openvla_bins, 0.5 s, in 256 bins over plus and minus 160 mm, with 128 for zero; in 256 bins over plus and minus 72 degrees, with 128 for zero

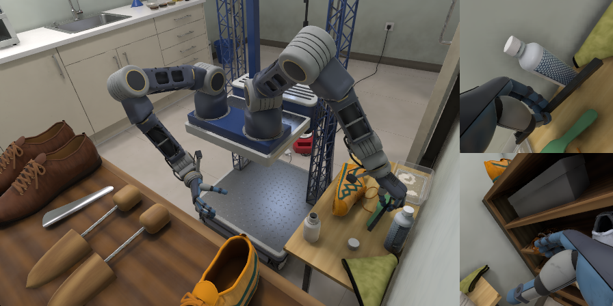R -36 154 888, 91 34 -23, -40 58 -71, 76, tips 12 -5 104, 18 84 105, 3 83 105, -11 84 102. L 477 159 854, 16 74 66, -71 -38 59, 5, tips 12 -30 105, 20 -47 105, 6 -47 105, -8 -36 47. Camera 787, -9 -79 -61

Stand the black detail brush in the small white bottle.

128 128 128 128 128 128 242 128 128 128 128 128 128 128 128 128 128 128 128 65 85 70 154 151 112 0 128 128 128 128 128 128 128 128 128 128 128 128
